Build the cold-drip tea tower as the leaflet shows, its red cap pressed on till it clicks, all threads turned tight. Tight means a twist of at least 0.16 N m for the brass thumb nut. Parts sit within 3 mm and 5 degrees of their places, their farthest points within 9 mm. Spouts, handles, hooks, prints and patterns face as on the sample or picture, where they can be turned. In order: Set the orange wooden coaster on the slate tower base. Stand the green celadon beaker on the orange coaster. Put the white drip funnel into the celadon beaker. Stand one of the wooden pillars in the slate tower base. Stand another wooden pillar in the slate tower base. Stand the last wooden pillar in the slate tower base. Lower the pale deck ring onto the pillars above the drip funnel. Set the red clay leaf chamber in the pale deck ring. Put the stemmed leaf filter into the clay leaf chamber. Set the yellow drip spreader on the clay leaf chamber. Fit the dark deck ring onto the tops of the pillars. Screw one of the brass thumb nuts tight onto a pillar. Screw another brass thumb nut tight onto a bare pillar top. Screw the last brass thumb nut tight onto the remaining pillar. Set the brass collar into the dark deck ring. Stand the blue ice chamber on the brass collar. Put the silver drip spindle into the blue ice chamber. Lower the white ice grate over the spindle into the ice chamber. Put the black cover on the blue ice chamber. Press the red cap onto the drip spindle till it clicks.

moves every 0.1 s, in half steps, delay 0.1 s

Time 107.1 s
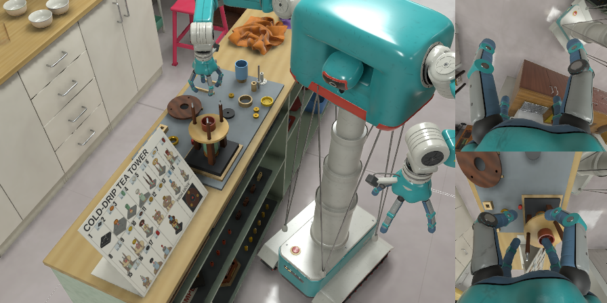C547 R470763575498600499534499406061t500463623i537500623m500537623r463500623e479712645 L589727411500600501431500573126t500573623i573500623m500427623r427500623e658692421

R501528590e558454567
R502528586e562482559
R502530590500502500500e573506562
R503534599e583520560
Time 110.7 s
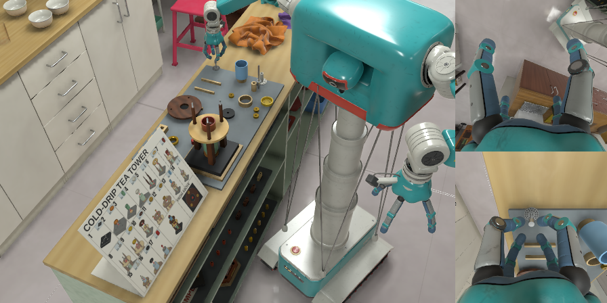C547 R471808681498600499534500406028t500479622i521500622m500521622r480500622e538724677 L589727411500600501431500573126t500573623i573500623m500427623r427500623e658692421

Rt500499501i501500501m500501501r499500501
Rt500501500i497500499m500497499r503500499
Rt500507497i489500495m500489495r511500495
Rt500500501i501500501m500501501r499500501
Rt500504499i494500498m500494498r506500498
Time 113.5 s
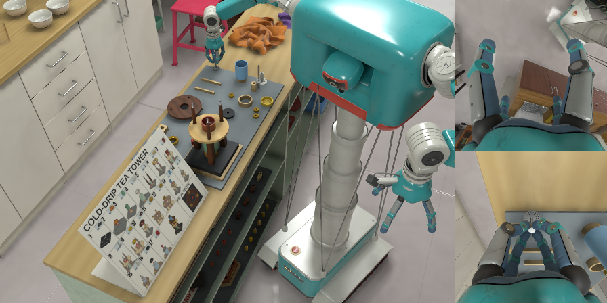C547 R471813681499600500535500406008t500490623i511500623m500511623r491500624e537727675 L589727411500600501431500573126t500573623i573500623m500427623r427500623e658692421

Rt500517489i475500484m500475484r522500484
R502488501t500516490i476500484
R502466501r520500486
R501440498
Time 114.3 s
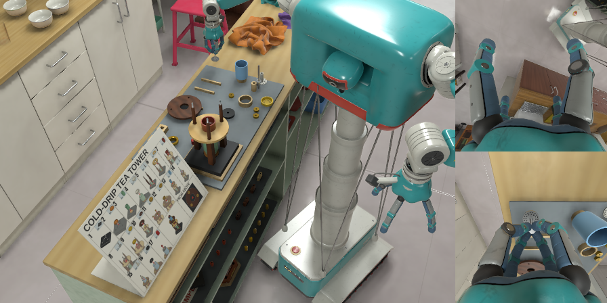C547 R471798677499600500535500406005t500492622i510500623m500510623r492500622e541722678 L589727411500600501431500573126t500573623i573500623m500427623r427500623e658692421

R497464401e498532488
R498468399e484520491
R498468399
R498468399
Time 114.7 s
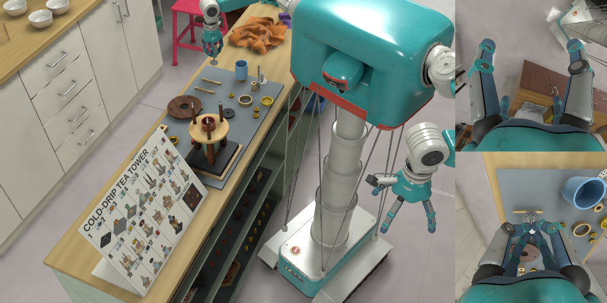C547 R471789657499600500535500406005t500492622i510500623m500510623r492500622e542727676 L589727411500600501431500573126t500573623i573500623m500427623r427500623e658692421

R498470399
R498470399
R498468399499500497500e437496490
R498468399m501475483
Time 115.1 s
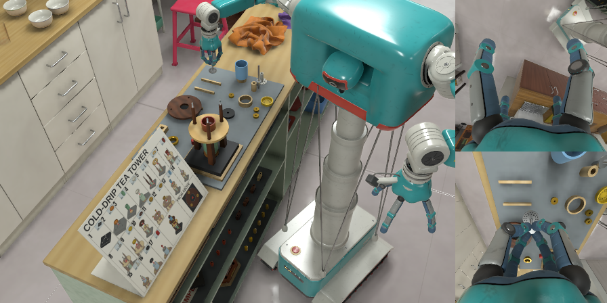C547 R471782632499600500535500406005t500492622i510500623m500510623r492500622e530728674 L589727411500600501431500573126t500573623i573500623m500427623r427500623e658692421

R498468399m501475483
R500468398m501475483
R500468398m502475483e413492465
R498468399m502475483r520501487e406478462
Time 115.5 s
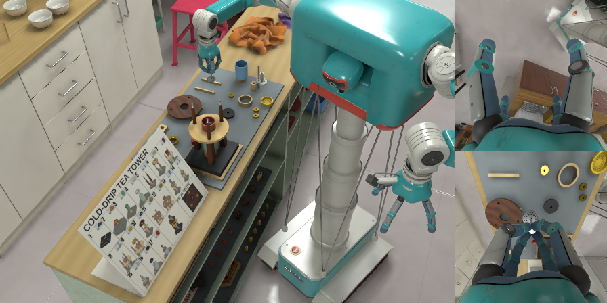C547 R471777613500600500535500406005t500492622i510500623m500510623r492500622e517729669 L589727411500600501431500573126t500573623i573500623m500427623r427500623e658692421

R499468397m502475483e404480450
R499468397m502475483e404472444
R499466397m502475483r520501487e408476434
R499466397t501515491m502475483r520501487e413486423
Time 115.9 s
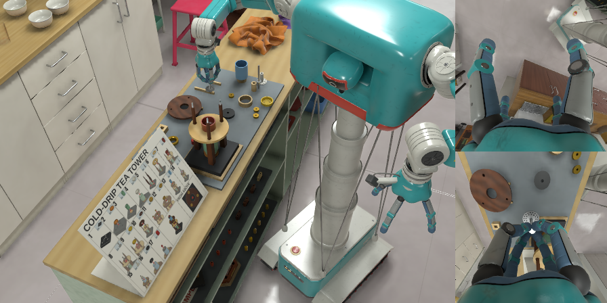C547 R471770589500600500535500406005t500492622i510500623m500510623r492500622e492723655 L589727411500600501431500573126t500573623i573500623m500427623r427500623e659692421

R500468398t501515491m502475483r520501487e421490416
R500466398t501515491i476501484m502475483r520501487e428488410
R499466395t501515491i476501484m502475483r520501487e433484404
R500470398t501515491i476501484m502475483r520501487e442488401
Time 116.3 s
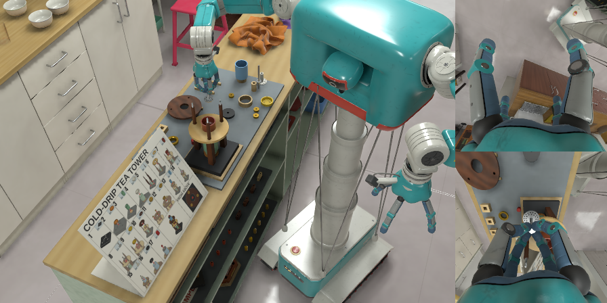C547 R471764570500600500534500406005t500492623i510500623m500510623r492500622e479721641 L589727411500600501431500573126t500573623i573500623m500427623r427500623e658692421

R500478400i476501484m502475483r520501487e452490403
R502496420t501515490i476501483m502475482r520501486e470502422
R502522455t501515490i476501483m502475482r520501486
R503530484t501515491i476501484m502475483r520501487
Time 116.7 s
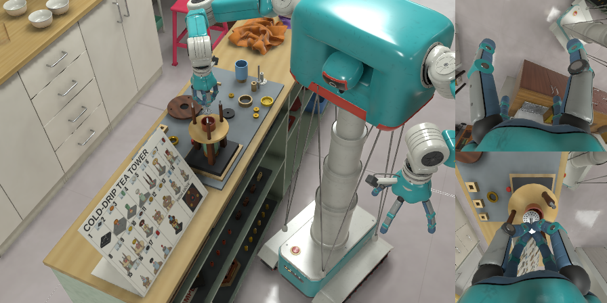C547 R470760550500600500534500406005t500492623i510500623m500510623r492500622e469720621 L589727411500600501431500573126t500573623i573500623m500427623r427500623e658692421

Rt501515491i476501484m502475483r520501487
R502502501t501515491i476501484m503475483r520501487
Rt501515490i476501483m503475483r520501486
Rt501515490i476501483m503475483r520501486
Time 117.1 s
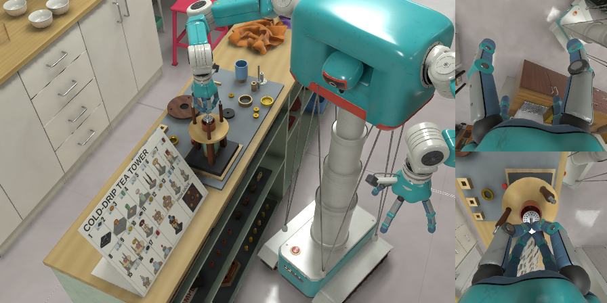C547 R471765547500600499534499406005t500492623i510500623m500510623r492500622e469722619 L589727411500600501431500573126t500573623i573500623m500427623r427500623e658692421

Rt501515491i476501484m503475483r520501487
Rt501515491i476501484m503475483r520501487
Rt501515491i476501484m503475483r520501487
Rt501515491i476501484m503475483r520501487
Rt501515491i476501484m503475483r520501487
Rt501515491i476501484m503475483r520501487
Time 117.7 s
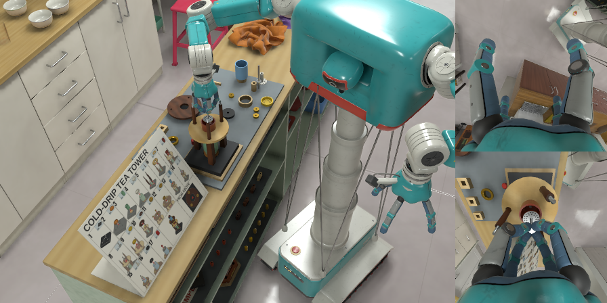C547 R471765547500600499534499406005t500492623i510500623m500510623r492500622e469722619 L589727411500600501431500573126t500573623i573500623m500427623r427500623e658692421

R499502502t501515490i476501483m503475483r520501487
R498510504502500501500t501515490i476501483m503475483r520501487
R498518504503502499500t501515491i476501484m503475483r520501487
R501524503t501515491i476501484m503475483r520501487
R502532501500500500500t501515491i476501484m503475483r520501487
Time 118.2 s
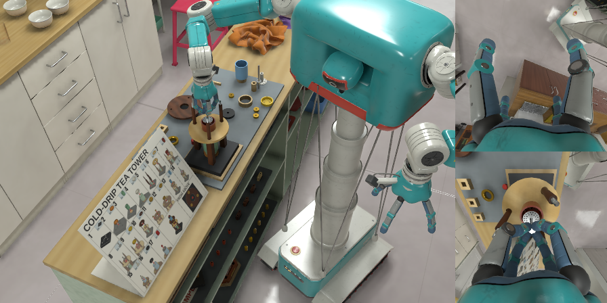C547 R470767548501600500533500406005t500492623i510500623m500510623r492500622e469723619 L589727411500600501431500573126t500573623i573500623m500427623r427500623e658692421

R501542503t501515490i476501483m503475483r520501487
R501540503t501515490i476501483m503475483r520501487
R502530501t501515490i476501483m503475483r520501487
R500516500t501515491i476501483m503475483r519501487
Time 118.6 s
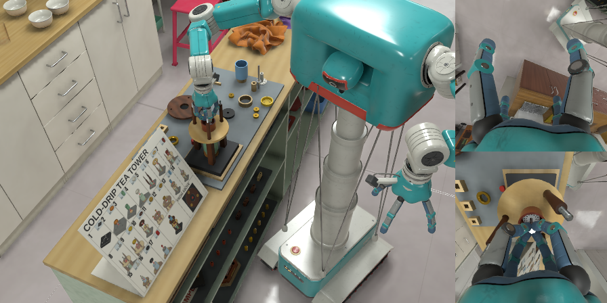C547 R470776548501600500533500406005t500492623i510500623m500510623r492500622e471727620 L589727411500600501431500573126t500573623i573500623m500427623r427500623e658692421

R502506501t501515491i475501483m504475483r519501487
Rt501515491i475501483m504475483r519501487
Rt501515490i475501483m504475483r519501487
Rt501515490i475501483m504475483r519501487
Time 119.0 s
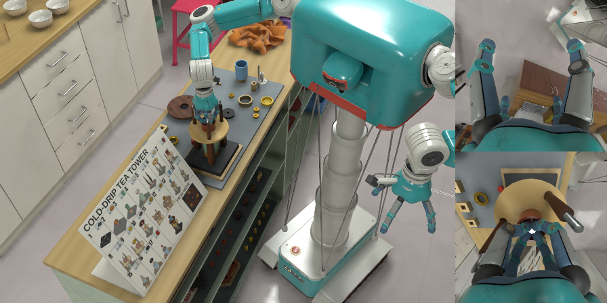C547 R470778548501600500533500406005t500492623i510500623m500510623r492500622e471728620 L589727411500600501431500573126t500573623i573500623m500427623r427500623e658692421

Rt501515490i475501483m504475483r519501487
Rt501515491i475501483m504475483r519501487
Rt501508496i487501493m502486493r510501495
R500496500t500499500i499500500m500499500r501500500
R500494500t500499500i501500500m500501500r499500500
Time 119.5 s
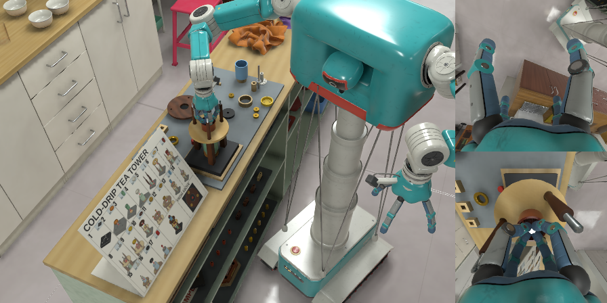C547 R470778548501600500533500406006t500492623i510500623m500511623r491500622e471728620 L589727411500600501431500573126t500573623i573500623m500427623r427500623e658692421

Rt500498499i502500499m500503499r498500499
R502492501t500497499i503500499m500503499r497500499
R501490503t500494500i506500500m500505500r494500500
R499486502t500494500r494500500
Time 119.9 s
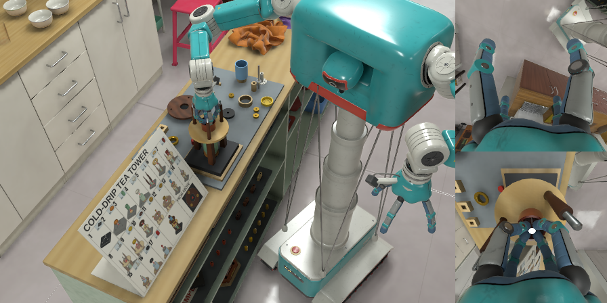C547 R470777548501600500533500406011t500489622i513500623m500513623r489500622e471728620 L589727411500600501431500573126t500573623i573500623m500427623r427500623e658692421

R502478501i503500500m500503500
R502460501t500498500i501500500r497500501
R502438501
R502422501
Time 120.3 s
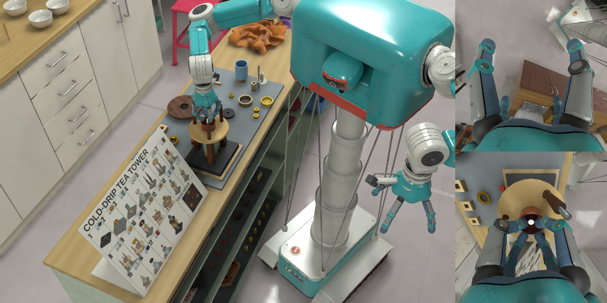C547 R470773548501600500533500406021t500483623i517500623m500517623r483500622e470726620 L589727411500600501431500573126t500573623i573500623m500427623r427500623e658692421

R500418500e483448495
R500428500e484444497
R499444502e488452502
R501466503e494468499
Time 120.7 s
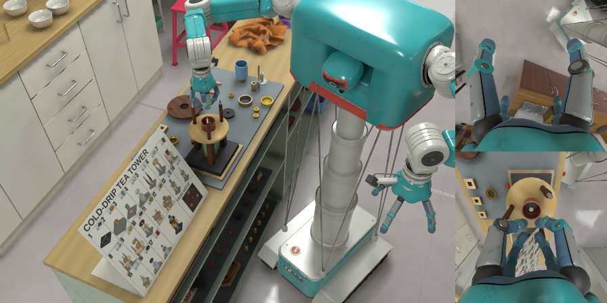C547 R470756548500600500533500406021t500483623i517500623m500517623r482500623e467713619 L589727411500600501431500573126t500573623i573500623m500427623r427500623e658692421

R502484501
hold
hold
hold
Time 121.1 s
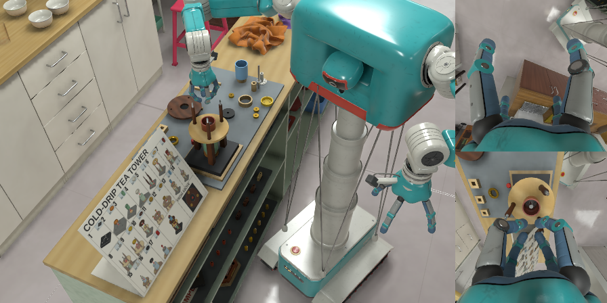C547 R470753548501600500533500406021t500483623i517500623m500517623r482500623e466711619 L589727411500600501431500573126t500573623i573500623m500427623r427500623e658692421

B501500504
B503500516
B506501533
R503498499 L504498500 B510502548
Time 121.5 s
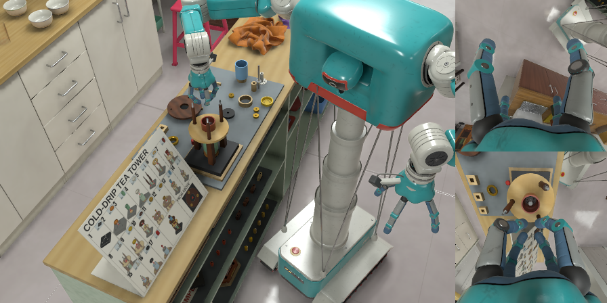C547 R470753544501600500536500407021t500483623i517500623m500517623r482500623e465711617 L592727411500600501429500571126t500573623i573500623m500427623r427500623e660692421

R502498496 B512503557
L502500496 B513504561
B513505560
B512508553
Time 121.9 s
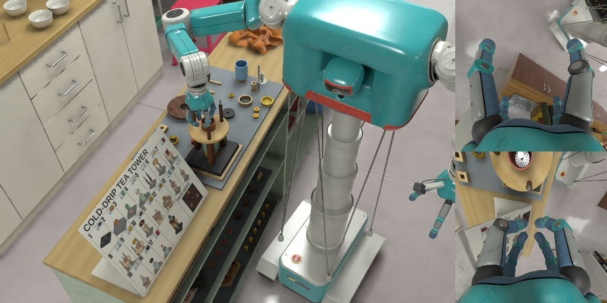C547 R469753516501600500554500416021t500483623i517500623m500517623r482500623e451712589 L615727410500600501417500556126t500573623i573500623m500427623r427500623e678692432

R500498500 B510510540
B507511529
B503513513
R499496508 L496496505 B503514502
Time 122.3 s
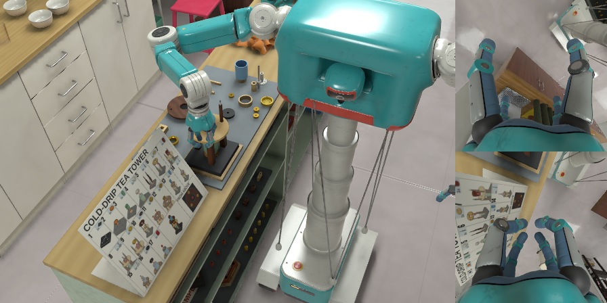C547 R470753498501600501564500423021t500483623i517500623m500517623r482500623e442712564 L629727410500600501411499545126t500573623i573500623m500427623r427500623e691691444

L499494506 B511514498
B525514493
B539513480
R495504487 B549511472
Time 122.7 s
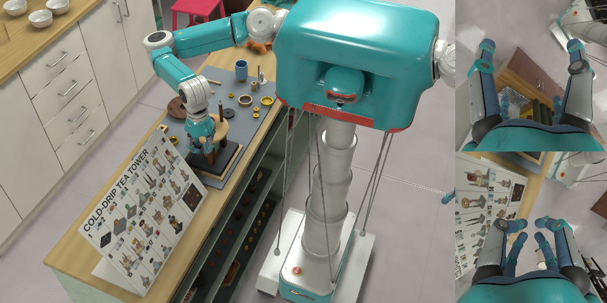C547 R469752489500600500566500425021t500483623i517500623m500517623r482500623e439711555 L630726406499600500409499542126t500573623i573500623m500427623r427500623e691692441

L492500494 B556510468
B559508464
B557507463
R502496505 B551505464
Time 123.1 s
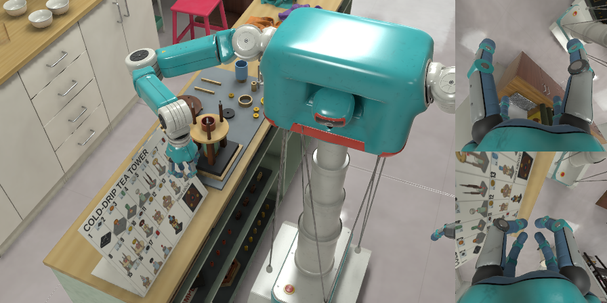C547 R457753468500600501565500424021t500483623i517500623m500517623r482500623e430712535 L617727382500600501410500544126t500573623i573500623m500427623r427500623e680692419

B541505465
B528504471
B514503476
B503503478
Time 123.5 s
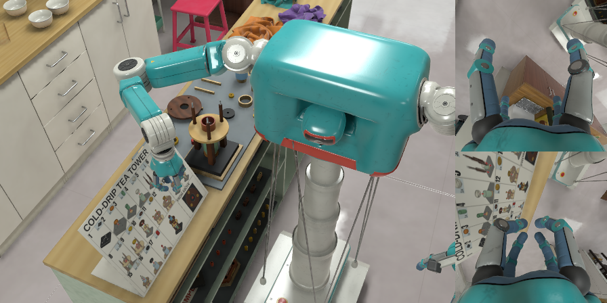C547 R449753460501600501560500420021t500483623i517500623m500517623r482500623e423711527 L603727365500600501413499549126t500573623i573500623m500427623r427500623e667692396

B495502479
B491501473
B487500465
R499498502 B484499455
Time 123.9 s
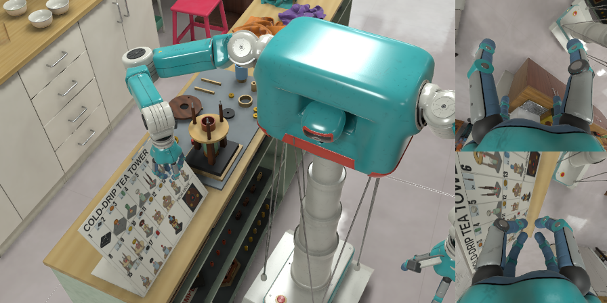C547 R448753471501600500555500416021t500483623i517500623m500517623r482500623e427711537 L595727365500600501416500555126t500573623i573500623m500427623r427500623e662692391

B481498445
L499498502 B479496435
B477495425
R499498502 B476494415
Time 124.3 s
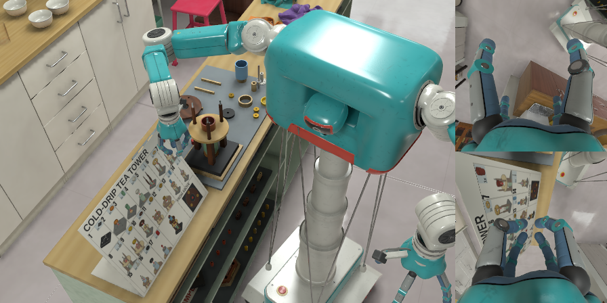C547 R451753495501600500542500409021t500483623i517500623m500517623r482500623e439711561 L581727369500600501425500566126t500573623i573500623m500427623r427500623e651692385

L499496502 B476493406
B476492399
L498498499500502500500 B476491395
B477489397
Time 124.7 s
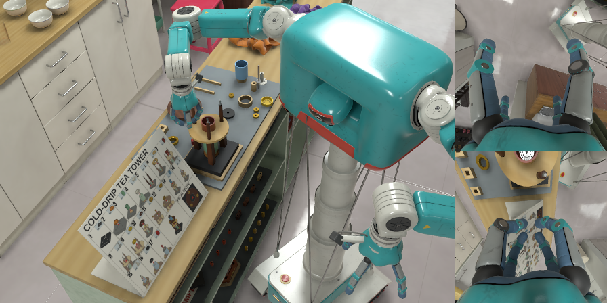C547 R460753529501600500520500402021t500483623i517500623m500517623r482500623e466711600 L559727377500600501442500582126t500573623i573500623m500427623r427500623e629692376

B480487405
B484485413
B487484420
B490483431
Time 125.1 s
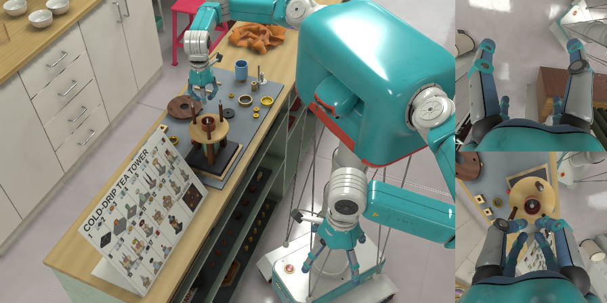C547 R471753551501600500505500400021t500483623i517500623m500517623r482500623e485711618 L544727385500600501456500590126t500573623i573500623m500427623r427500623e615692374

B493482446
L503498499 B496481464
R499498497
R499498497 L501498498500498500500
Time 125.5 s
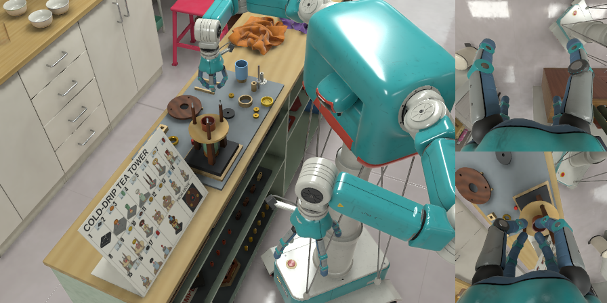C547 R477753564501600500494500400021t500483623i517500623m500517623r482500623e501711630 L532727391501600501466500594126t500573623i573500623m500427623r427500623e600692372

R501498498 L504498500
hold
hold
R500496500
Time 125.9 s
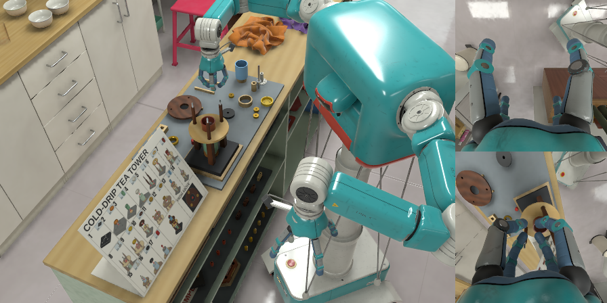C547 R478753564501600500493500400021t500483623i517500623m500517623r482500623e502711631 L531727391501600501466500594126t500573623i573500623m500427623r427500623e598692372

hold
hold
hold
R515510515500498500500t500495500i505500500m500505500r496500500 B500500500
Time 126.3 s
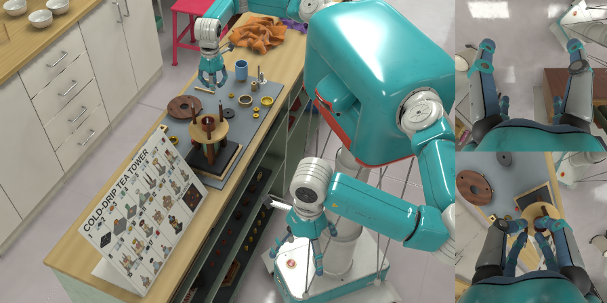C547 R477753564501600500493500400021t500483623i517500623m500517623r482500623e502711631 L531727391501600501466500594126t500573623i573500623m500427623r427500623e598692372

R528524532500496500500t500487500i513500500m500513500r487500500
R540538550499494502500t500479500i521500500m500521500r479500500
R553548560499492502500
R558554567500492500500
